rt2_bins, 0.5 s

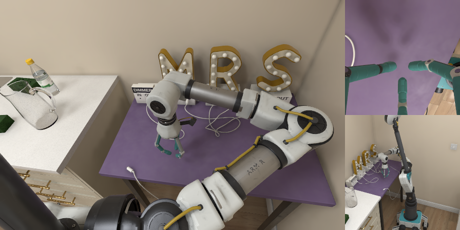R 396 -193 69, 2 1 -100, -93 38 -1, 23, tips 0 -18 199, 15 9 199, -15 9 200. Base. Camera 6 -276 696, 68 11 -72, 2 -99 -13

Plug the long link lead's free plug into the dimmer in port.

0 97 214 127 125 130 158 222 128 128 128 128 128 128 128 128 128 128 128 128
